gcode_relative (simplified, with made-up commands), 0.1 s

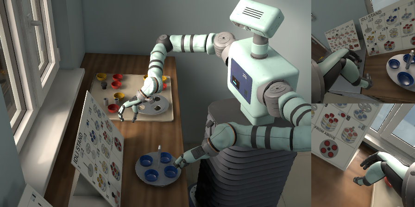R 570 -135 75, 17 28 -95, 95 -30 8, 36, tips 13 15 104, 17 64 105, 3 64 105. L 468 312 203, 11 -35 -93, -97 -24 -2, 27, tips 14 -12 90, 13 -66 91, 5 -36 62. Base. Camera 842 1094 1070, -25 -77 -58, -96 28 5

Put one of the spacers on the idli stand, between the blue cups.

T1 G91 G1 X14.7 Y-19.4 Z-0.4 A2.2 B-0.3 C-3.0 S36.4
T2 G91 G1 X0.0 Y-0.3 Z0.1 A0.0 B0.0 C0.0 S26.8
